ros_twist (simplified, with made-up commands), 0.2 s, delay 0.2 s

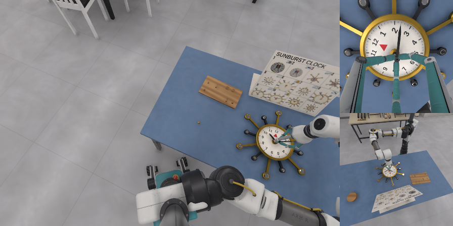R 160 -648 892, 0 0 -100, -80 60 0, 9, tips 0 -10 198, 10 6 199, -10 5 199. Base. Camera 132 -24 1756, 35 -7 -93, -22 -98 -1

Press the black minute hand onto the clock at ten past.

twist: {linear: {x: 0.003, y: -0.003, z: -0.001}, angular: {x: 0.00, y: 0.00, z: 0.07}}
gripper: {position: 0.000}
thumb: {thumb_x: 0.000, thumb_y: 0.000, thumb_z: 0.000}
index: {index_x: 0.000, index_y: 0.000, index_z: 0.000}
middle: {middle_x: 0.000, middle_y: 0.000, middle_z: 0.000}
cmd_vel: {linear: {x: 0.000, y: 0.000}, angular: {z: 0.00}}
